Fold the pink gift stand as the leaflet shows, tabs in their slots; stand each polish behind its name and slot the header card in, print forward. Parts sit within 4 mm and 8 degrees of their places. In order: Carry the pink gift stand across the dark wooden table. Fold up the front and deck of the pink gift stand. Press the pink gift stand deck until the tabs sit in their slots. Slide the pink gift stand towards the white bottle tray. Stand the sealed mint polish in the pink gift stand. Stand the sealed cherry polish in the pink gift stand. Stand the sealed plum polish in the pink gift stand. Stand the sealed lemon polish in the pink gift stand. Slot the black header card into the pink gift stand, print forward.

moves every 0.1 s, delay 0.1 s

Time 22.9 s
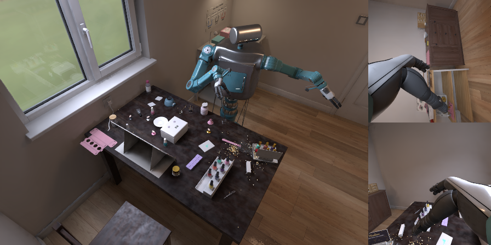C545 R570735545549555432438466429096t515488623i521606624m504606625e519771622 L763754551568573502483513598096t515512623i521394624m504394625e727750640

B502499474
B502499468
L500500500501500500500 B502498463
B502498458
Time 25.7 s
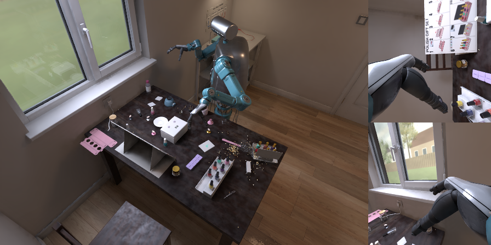C545 R478735683441555440419466548096t515488623i521606624m504606625e545771747 L518754495515573434593512534096t515512623i521394624m504394625e599750545

B503497449
B503498454
B502498460
B502498465
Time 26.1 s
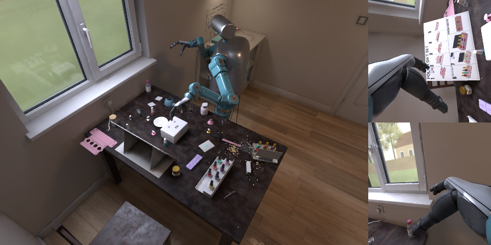C545 R483735704432555450428466561096t515488623i521606624m504606625e558771756 L491754511504573432597512519096t515512623i521394624m504394625e579750548

B502499471
B501499477
B501499483
B501499490
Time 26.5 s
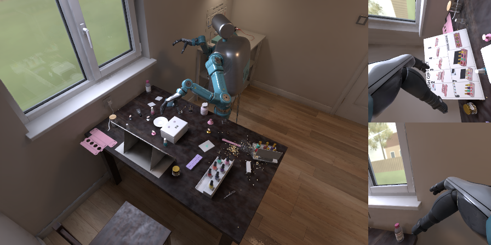C545 R486735716428555457434466567096t515488623i521606624m504606625e567771760 L477754523497573432599512509096t515512623i521394624m504394625e568750551

B500500496
hold
hold
hold
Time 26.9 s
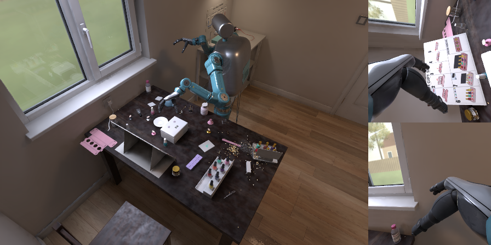C545 R487735718427555458435466568096t515488623i521606624m504606625e569771761 L474754525496573432599513507096t515512623i521394624m504394625e565750552

hold
hold
hold
hold
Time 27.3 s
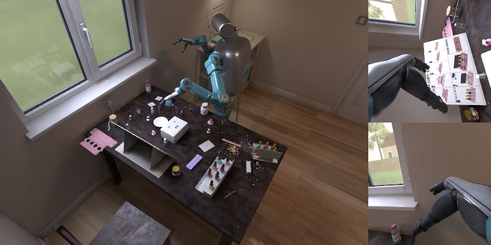C545 R487735718427555458435466568096t515488623i521606624m504606625e569771761 L474754525496573432599513508096t515512623i521394624m504394625e565750552

hold
hold
hold
hold
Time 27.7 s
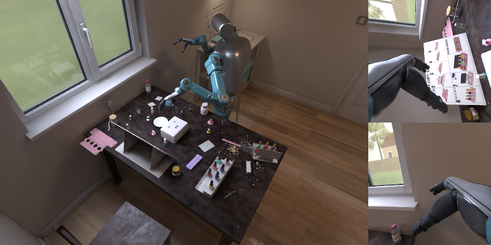C545 R487735718427555458435466568096t515488623i521606624m504606625e569771761 L474754525496573432599513508096t515512623i521394624m504394625e565750552

hold
R500501500
R499505501500500499500
R498513503500499497500e506506498
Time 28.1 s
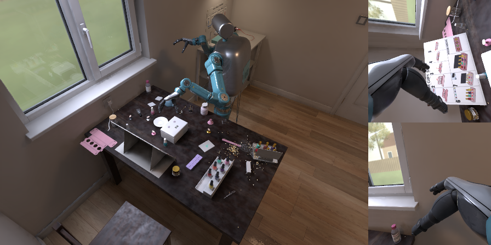C545 R487735718427555458435466568096t515488623i521606624m504606625e569771761 L474754525496573432599513508096t515512623i521394624m504394625e565750552

R498522505501498494500e511511495
R498531506501497492500e516515493
R499540507500497490500e521518491
R501550509500496489500e526521489
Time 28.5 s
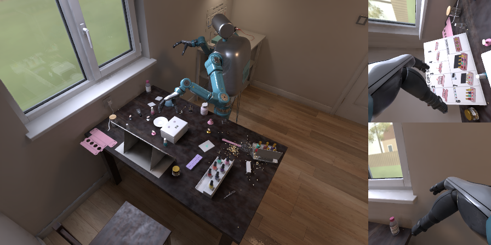C545 R487744719433561457431471566096t515488623i521606624m504606625e573775759 L474754525496573432599513507096t515512623i521394624m504394625e565750552

R504558510500495487500e531522487
R509566511499495486500e536522485
R516572510499495486500e541521483
R523578509498494485500e545519482
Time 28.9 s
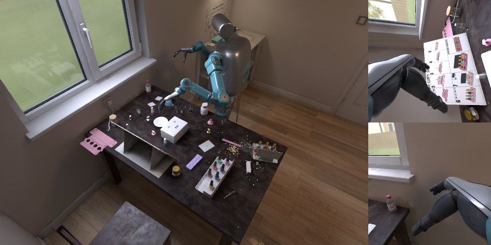C545 R489768723449571452422485561096t515488623i521606624m504606625e586784754 L474754525496573432599513507096t515512623i521394624m504394625e565750552

R530581509497494485500e548516480
R539583508496495486500e551512478
R548583506496496487500e553508477
R556580504497496487500e553503478
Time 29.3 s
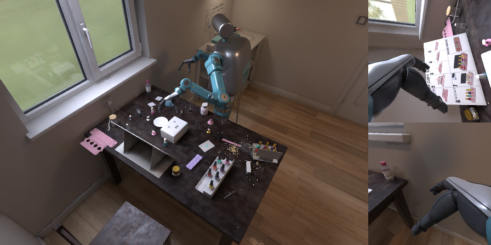C545 R503803727469578445416505554096t515488623i521606624m504606625e607791745 L474754525496573432599513507096t515512623i521394624m504394625e565750552

R563576503497497487500e552498478
R568570502497498488500e550493478
R572564501497499489500e548489480
R573556500498499490500e544487482
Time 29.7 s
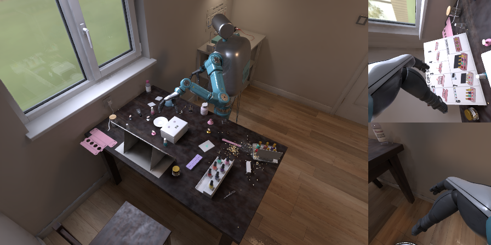C545 R530836728486579440417524550096t515488623i521606624m504606625e629791736 L474754525496573432599513507096t515512623i521394624m504394625e565750552

R572547499499499490500e539485483
R568539499500500491500e534484485
R562531499500500492500e529484488
R554524499500500493500e524486490
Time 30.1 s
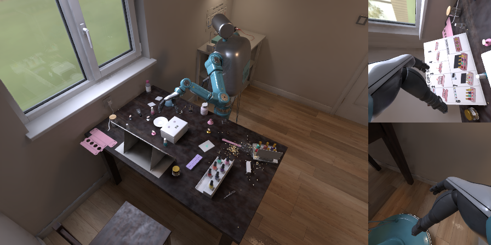C545 R561857727497578438420536548096t515488623i521606624m504606625e647784728 L474754525496573432599513507096t515512623i521394624m504394625e565750552

R544517500501500494500e518488492
R532512500501500495500e513491494
R519506499e507495497
R508503499
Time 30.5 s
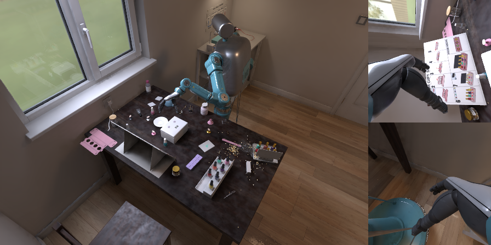C545 R581865727504579438424542549096t515488623i521606624m504606625e655779725 L475754525496573432599513507096t515512623i521394624m504394625e565750552

hold
hold
hold
hold
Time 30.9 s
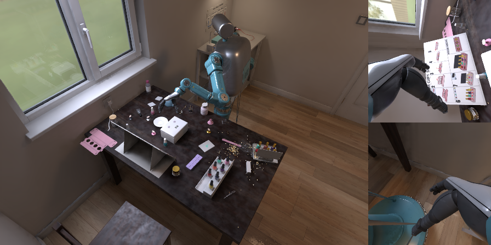C545 R583866727505579438424543549096t515488623i521606624m504606625e656778725 L474754525496573432599513508096t515512623i521394624m504394625e565750552

B501500500
B507501500
B517502499
R499500501 B528503498
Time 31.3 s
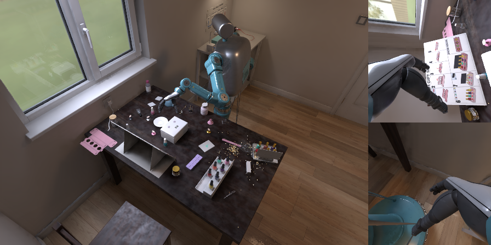C545 R582866727505579438424543549096t515488623i521606624m504606625e655778725 L474754525496573432599513507096t515512623i521394624m504394625e564750552

B538503497
B546504496
B553505496
B559505496
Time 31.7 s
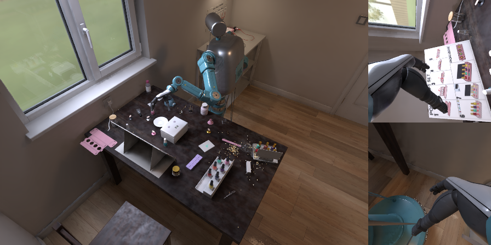C545 R567866734504579438424543549096t515488623i521606624m504606625e641778731 L458754533495573432599513507096t515512623i521394624m504394625e549750559

B562506495
B564506495
B564506495
B562506495
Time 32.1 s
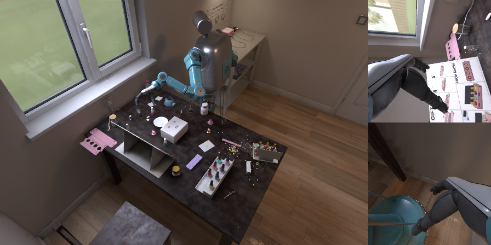C545 R543866745503579438425543551096t515488623i521606624m504606625e616778741 L430754546494573432599513505096t515512623i521394624m504394625e521750570

B559505496
B554505496
B547504496
B538504497
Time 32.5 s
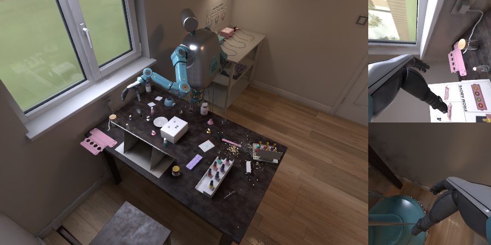C545 R519866756503579438426543552096t515488623i521606624m504606625e592778751 L403754559493573432599512504096t515512623i521394624m504394625e495750582

B529503498
B520502499
B509501499
hold
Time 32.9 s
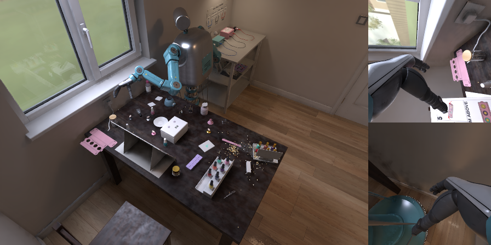C545 R507866762502579438426543552096t515488623i521606624m504606625e580778757 L389754565493573432599512503096t515512623i521394624m504394625e482750588

hold
hold
hold
hold
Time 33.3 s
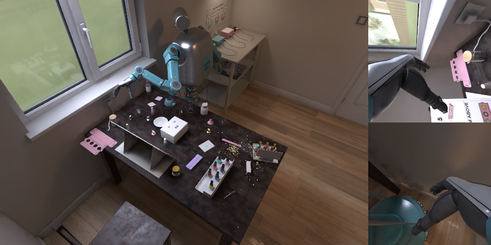C545 R507866762502579438426543552096t515488623i521606624m504606625e580778756 L390754565493573432599513503096t515512623i521394624m504394625e481750588

hold
hold
hold
Lm500501500
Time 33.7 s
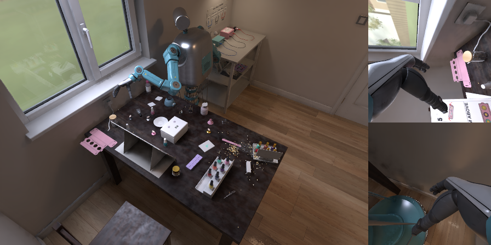C545 R507866762502579438426543552096t515488623i521606624m504606625e580778756 L389754565493573432599513503096t515512623i521394624m504394625e481750588

Li498500500m500515500
Li496500500m500547485
Li495500500m501556465
Li496500500m502544453
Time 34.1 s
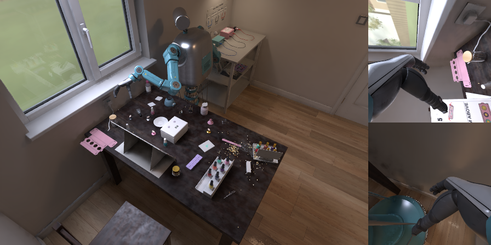C545 R506866762502579438426543552096t515488623i521606624m504606625e580778756 L389754565493573432599513503094t515512623i519394624m504412624e481750588

Lm502519463
hold
hold
hold
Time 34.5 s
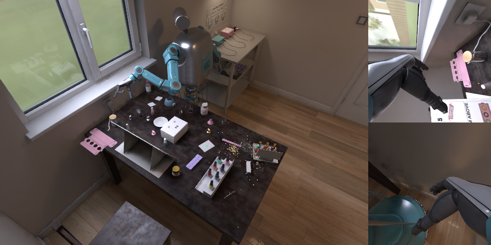C545 R506866762502579438426543552096t515488623i521606624m504606625e580778756 L389754565493573432599513503072t515512623i516395624m506456576e481750588

Lm500500499
hold
hold
hold
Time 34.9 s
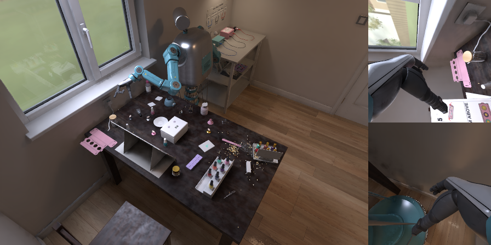C545 R506866762502579438426543552096t515488623i521606624m504606625e580778756 L389754565493573432599513503072t515512623i516395624m506456575e481750588

hold
hold
R500502500 L500502500e499504501
R500507500e501505505 L500507500e496515505
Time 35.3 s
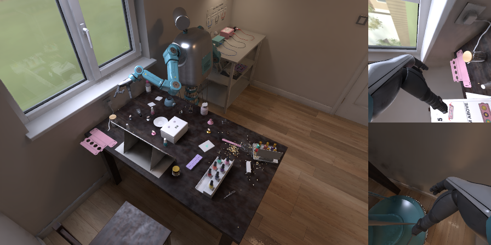C545 R506866762502579438426543552096t515488623i521606624m504606625e580778756 L389754565493573432599513503072t515512623i516395624m506456574e481750588

R501514500e501510509 L499514500e493526508
R501520500e500515510 L499520501e493532509
R500525500e498519510 L499526501500500499500e495534510
R500526500e497519509 L499527500e496533510
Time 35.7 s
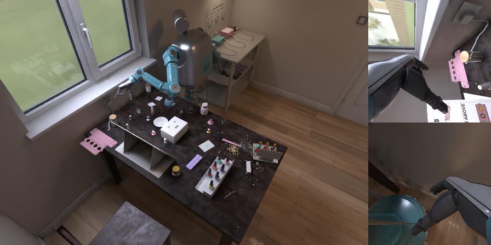C545 R507872762502579438426543552096t515488623i521606624m504606625e580782759 L389760566493573432599512503072t515512623i516395624m506456574e479760591

R500523500500500499500e498518508 L500524500e497529509
R500521500e498517506 L500520500e497526507
R500520500e499516506 L500519500e497524506
R500520500e499516506 L500520500e498524506
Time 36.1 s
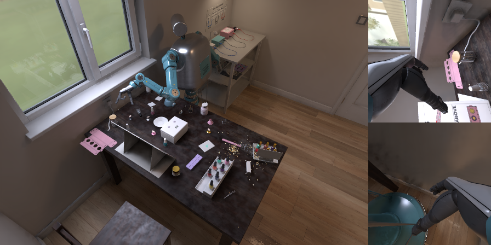C545 R507882762503578438427544552096t515488623i521606624m504606625e579790763 L389770566493573432599512503072t515512623i516395624m506456574e478772594

R500520500e499516506 L500521500e498525507
R500520500e498516506 L500520500e498524507
R500519500e498515506 L500519500e498523506
R500518500e499515506 L501517500e498522506
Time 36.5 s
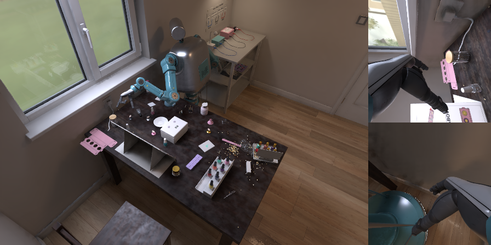C545 R507891762503578438427544552096t515488623i521606624m504606625e578797765 L389779566493573432599512503072t515512623i516395624m506456574e477783597

R499516500500500501500e500514506 L501516499e498522506
R499512500e501512506 L501512499500500501500e496520504
Re501506505 L501506499e497512503
R499501501
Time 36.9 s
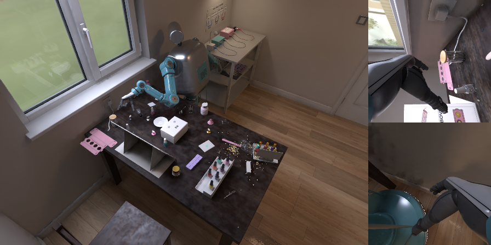C545 R507898762502578438426543552096t515488623i521606624m504606625e578803768 L389786565493573432599512503072t515512623i516395624m506456574e475792600

hold
hold
hold
hold
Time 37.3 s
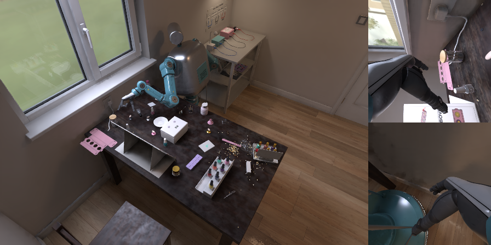C545 R506898762502578438426543552096t515488623i521606624m504606625e578804769 L389786565493573432599513503072t515512623i516395624m506456574e475793600

L500500500
hold
hold
hold
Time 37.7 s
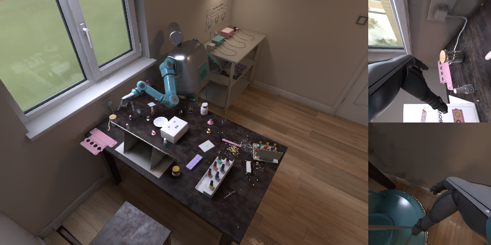C545 R506898762502578438426543552096t515488623i521606624m504606625e578804769 L389786565493573432599513503072t515512623i516395624m506456574e475793600

hold
L494503490500499499500t500497501i500508502
L488506480500498498500t500491502i500514502
L484507477500498497500t500489501i500516498
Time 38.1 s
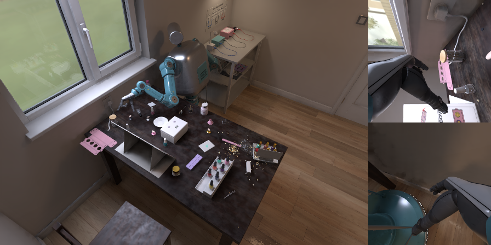C545 R506898762502578438426543552096t515488623i521606624m504606625e578804769 L388787564493573432599512504071t515512623i516396624m506456574e474793600

L485506477500498497500t500488500i500512494
L486506477500498498500t500491498i500510487
L485506477500498498500t500491493i501511484
L485508478500498498500t500488486i501510488
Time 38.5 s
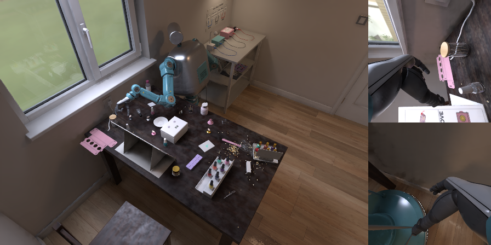C545 R506898762502578438426543552096t515488623i521606624m504606625e578804769 L382789554499574433599508507047t515498624i516416619m506456574e468789597

L486509478500498498500t500489484i500505494
L487510479500498499500t501490488i500503499
L487511480500498499500t499499500i500503499
L488512481500499499500t500494502i502510498m500500498
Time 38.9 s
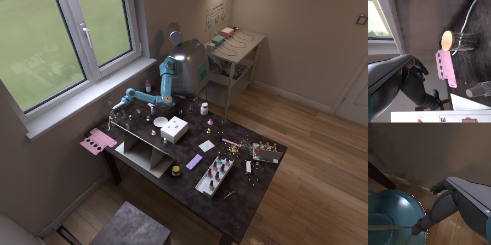C545 R506898762502578438426543552096t515488623i521606624m504606625e578804769 L376793544503574433599505510029t516484608i516425607m506456574e461786595

L488513482500499499500t500498498i500501500m500501500
L489515483500499499500t501499496i500499501
L489516484500499499500m500500501
L490516485500499499500t500498499
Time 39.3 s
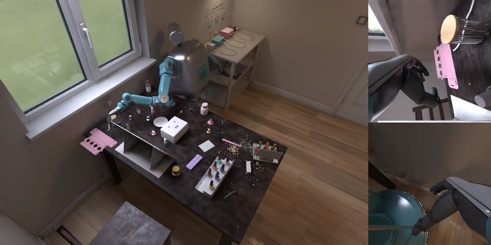C545 R506898762502578438426543552096t515488623i521606624m504606625e578804769 L371799536506574433599503512023t516481608i517429607m506457574e455784594

L490516486500499499500t500494498i501506498m500500498
L491517486t500498500i499500500m500499500
L491518487t500499499i500502499m500500499
L491518487500500500500t500501501i499497501m500500501
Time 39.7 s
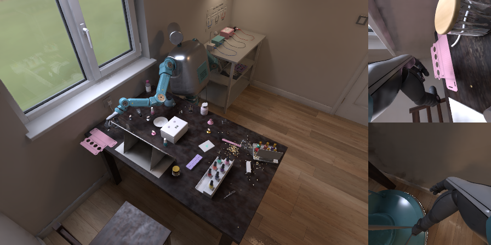C545 R506898762502578438426543552096t515488623i521606624m504606625e578804769 L367806530508574434599501514019t516478606i517431607m506456573e450783594

L491518487500499499500
L491517487
L491518488i500499500
L491518488500500499500
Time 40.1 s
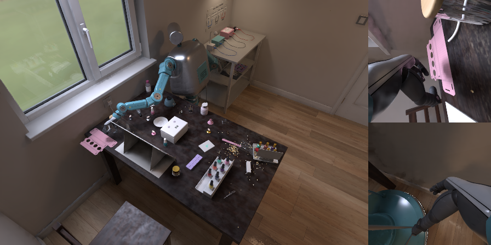C545 R506898762502578438426543552096t515488623i521606624m504606625e578804769 L363814524510574434599500515022t516479607i517428608m506457574e443780595

L491516488500499499500
L495509492
L499503497
hold
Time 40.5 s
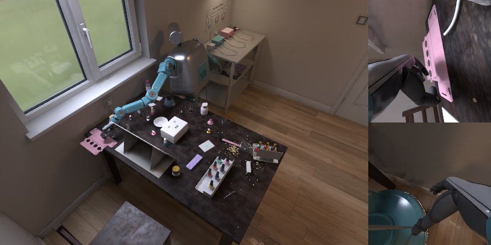C545 R506898762502578438426543552096t515488623i521606624m504606625e578804769 L360820520511574434599499516022t516479607i517428607m506457574e435777596

hold
hold
hold
hold
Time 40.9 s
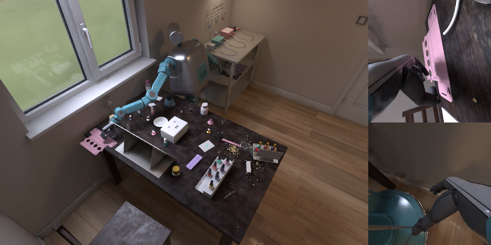C545 R506898762502578438426543552096t515488623i521606624m504606625e578804769 L360820520511574434599499516022t516479607i517428607m506457574e435777596

hold
hold
hold
hold
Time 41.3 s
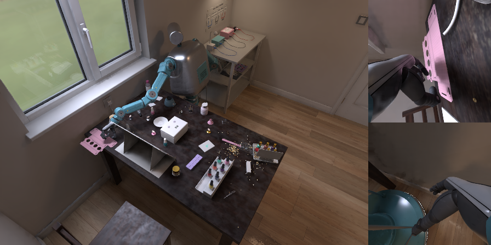C545 R506898762502578438426543552096t515488623i521606624m504606625e578804769 L360820520511574434599499516022t516479607i517428607m506457574e435777596

hold
L499508499
L499516499
L499519499
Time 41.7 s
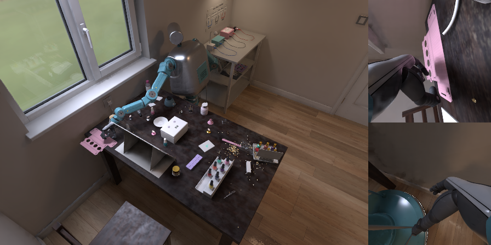C545 R506898762502578438426543552096t515488623i521606624m504606625e578804769 L360822519511574434599499516022t516479607i517428607m506457574e434778597

L500517499
L500512499
L500508500
L501507500
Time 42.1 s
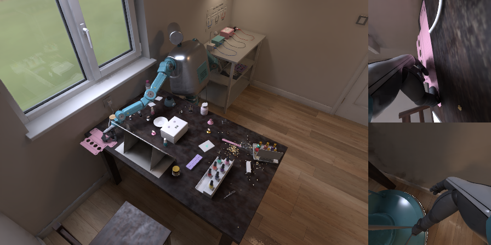C545 R506898762502578438426543552096t515488623i521606624m504606625e578804769 L359828519511574434599499516022t516479607i517428607m506457574e432779599

Lt501500500i500499501
hold
Lt502500500
hold
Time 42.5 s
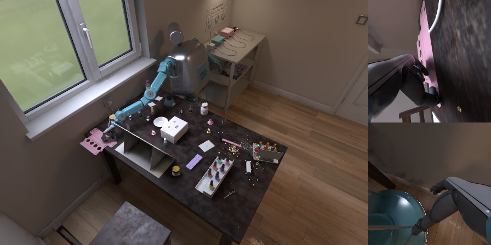C545 R507898762502578438426543552096t515488623i521606624m504606625e578804769 L359828519511574434599500516021t516479606i517428607m506457574e431779599

hold
hold
Li499498502
Lt502501500
